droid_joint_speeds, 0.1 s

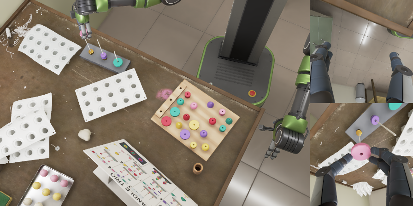R joints 55 27 79 -34 -87 -99, 387 -745 192, 20 -12 -97, 71 70 5, 38, tips 0 -29 145, 12 28 147, -12 24 146. L joints -5 46 30 4 -116 6, 627 162 94, 0 0 -100, -100 0 0, 126, tips 0 75 145, 12 -74 147, -12 -74 147. Torso joints 691. Camera 1074 -136 1357, -35 -16 -92, -28 96 -6

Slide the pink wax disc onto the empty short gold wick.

[0.00, 0.01, -0.04, 0.00, 0.02, 0.02, 0.73, 0.000, 0.000, 0.000, 0.000, 0.000, 0.000, 0.000, 0.000, 0.000, 0.00, -0.01, 0.01, 0.00, -0.01, 0.00, 0.00, 0.000, 0.000, 0.000, 0.000, 0.000, 0.000, 0.000, 0.000, 0.000, 0.000]
